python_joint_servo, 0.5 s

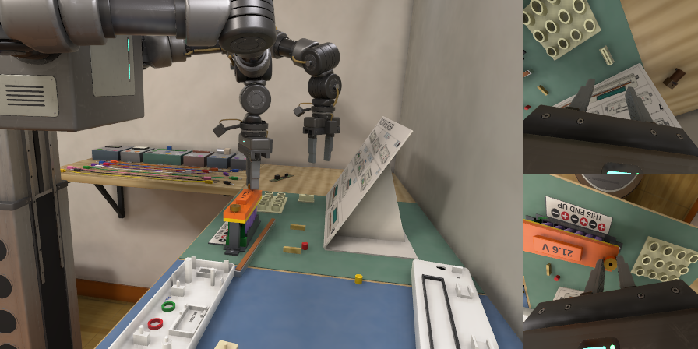R joints 95 -11 -106 89 -73 5 168, 441 67 105, 0 1 -100, -37 93 1, 22. L joints 101 22 -118 70 -71 18 90, 629 260 142, 0 0 -100, 76 66 0, 55. Torso joints 770. Camera 498 -830 337, -4 97 -23, 100 5 3
right.servo_j([1.655, -0.183, -1.850, 1.558, -1.269, 0.085, 2.937])
right.gripper.move(0.022)
left.servo_j([1.766, 0.379, -2.065, 1.230, -1.232, 0.307, 1.573])
left.gripper.move(0.055)
torso.move(0.770)

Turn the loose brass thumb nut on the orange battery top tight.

right.servo_j([1.664, -0.187, -1.866, 1.557, -1.256, 0.097, 2.819])
right.gripper.move(0.037)
